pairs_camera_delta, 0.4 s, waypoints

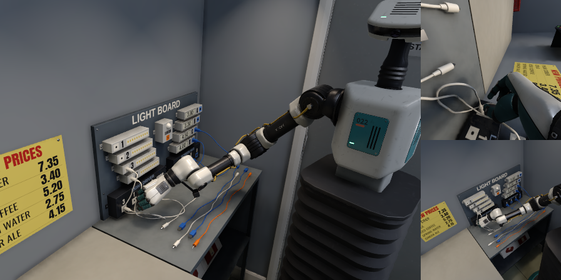R -256 244 1024, -74 49 47, -33 34 -88, 4, tips 16 34 123, 16 61 124, 6 43 73, -10 40 65, -21 39 59. Base. Camera 701, 6 -92 -38

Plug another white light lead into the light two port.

position x=+55 y=+16 z=-12 rotation rx=+6.6 ry=-16.3 rz=-18.6 grip=+7 thumb thumb_x=+0 thumb_y=-5 thumb_z=+1 index index_x=+0 index_y=+4 index_z=+1 middle middle_x=+0 middle_y=+0 middle_z=+2 ring ring_x=+0 ring_y=+0 ring_z=+1 little little_x=+0 little_y=+0 little_z=+1
